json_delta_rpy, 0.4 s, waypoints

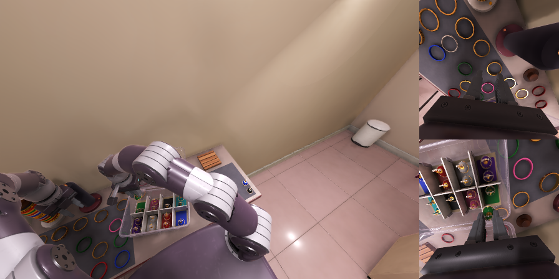R 430 146 979, 0 -1 -100, 29 96 -1, 19. L 464 383 989, -1 0 -100, 71 -71 0, 30. Base. Camera 17 -33 1618, 64 -32 -70, -44 -90 0

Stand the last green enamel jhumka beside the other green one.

{"right": {"position": {"x": 4.5, "y": 8.5, "z": -0.2}, "rotation": {"roll": 0.1, "pitch": 0.0, "yaw": -0.4}, "grip": 0.00}, "left": {"position": {"x": 0.1, "y": 0.1, "z": -0.1}, "rotation": {"roll": -0.1, "pitch": 0.0, "yaw": 0.0}}}
